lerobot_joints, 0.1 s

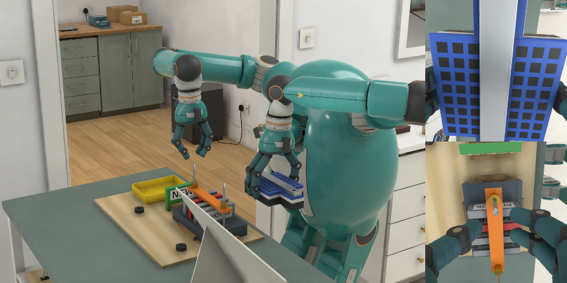R joints 103 42 -66 98 104 -98 -100, 413 -35 205, -6 0 -100, -100 1 6, 26, tips 0 -22 145, 12 21 147, -12 21 147. L joints 104 89 -78 125 107 -86 57, 370 269 201, 6 0 -100, -100 2 -6, 95, tips 0 58 146, 12 -54 147, -12 -54 147. Torso joints 478. Base. Camera 1219 1401 797, -49 -81 -32, -86 52 0
{"right_j1.pos": 102.8, "right_j2.pos": 42.1, "right_j3.pos": -66.3, "right_j4.pos": 97.7, "right_j5.pos": 104.0, "right_j6.pos": -98.4, "right_j7.pos": -100.2, "right_grip.pos": 21, "right_thumb_x.pos": 0.0, "right_thumb_y.pos": -21.9, "right_thumb_z.pos": 145.3, "right_index_x.pos": 11.5, "right_index_y.pos": 21.2, "right_index_z.pos": 146.7, "right_middle_x.pos": -11.5, "right_middle_y.pos": 21.1, "right_middle_z.pos": 146.7, "left_j1.pos": 103.7, "left_j2.pos": 89.0, "left_j3.pos": -78.0, "left_j4.pos": 125.0, "left_j5.pos": 107.1, "left_j6.pos": -86.1, "left_j7.pos": 57.2, "left_grip.pos": 75, "left_thumb_x.pos": 0.0, "left_thumb_y.pos": 58.0, "left_thumb_z.pos": 145.6, "left_index_x.pos": 11.5, "left_index_y.pos": -54.4, "left_index_z.pos": 146.9, "left_middle_x.pos": -11.5, "left_middle_y.pos": -54.2, "left_middle_z.pos": 146.8, "t1.pos": 477.8, "forward.pos": 0.0, "left.pos": 0.0, "turn_left.pos": 0.0}

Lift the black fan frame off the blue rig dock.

{"right_j1.pos": 101.5, "right_j2.pos": 42.1, "right_j3.pos": -66.7, "right_j4.pos": 98.4, "right_j5.pos": 102.9, "right_j6.pos": -97.5, "right_j7.pos": -100.1, "right_grip.pos": 20, "right_thumb_x.pos": 0.0, "right_thumb_y.pos": -21.7, "right_thumb_z.pos": 145.3, "right_index_x.pos": 11.5, "right_index_y.pos": 20.6, "right_index_z.pos": 147.2, "right_middle_x.pos": -11.5, "right_middle_y.pos": 21.2, "right_middle_z.pos": 147.0, "left_j1.pos": 103.8, "left_j2.pos": 88.9, "left_j3.pos": -77.9, "left_j4.pos": 124.9, "left_j5.pos": 107.2, "left_j6.pos": -86.2, "left_j7.pos": 57.3, "left_grip.pos": 64, "left_thumb_x.pos": 0.0, "left_thumb_y.pos": 46.2, "left_thumb_z.pos": 147.0, "left_index_x.pos": 11.5, "left_index_y.pos": -44.2, "left_index_z.pos": 147.6, "left_middle_x.pos": -11.5, "left_middle_y.pos": -44.0, "left_middle_z.pos": 147.5, "t1.pos": 477.9, "forward.pos": 0.0, "left.pos": 0.0, "turn_left.pos": 0.0}
